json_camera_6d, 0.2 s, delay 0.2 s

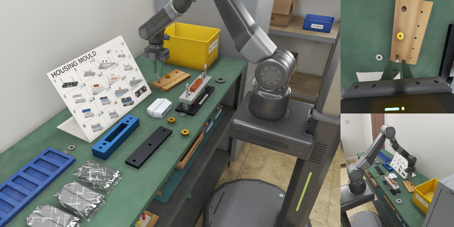R -60 -206 1444, 2 81 59, 88 26 -39, 23. Base. Camera 761, -2 -81 -59
{"arm": {"position": [-0.060, -0.206, 1.444], "rotation": [0.472, -0.529, 0.705, 0.881, 0.262, -0.394], "gripper": 0.023}, "base": [0.000, 0.000, 0.000]}

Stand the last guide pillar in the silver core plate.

{"arm": {"position": [-0.059, -0.198, 1.449], "rotation": [0.473, -0.521, 0.711, 0.881, 0.257, -0.397], "gripper": 0.023}, "base": [0.000, 0.000, 0.000]}
